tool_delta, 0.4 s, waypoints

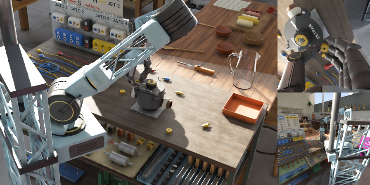R 32 1019 1624, 0 100 0, -89 0 -46, 22, tips 0 -21 176, 30 15 177, 0 24 179, -30 16 177. Base. Camera 2010, 2 56 83, 100 -4 0

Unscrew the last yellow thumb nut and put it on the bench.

R500500498500500500485t500504499i500501500m500490497r500500500 B500500500
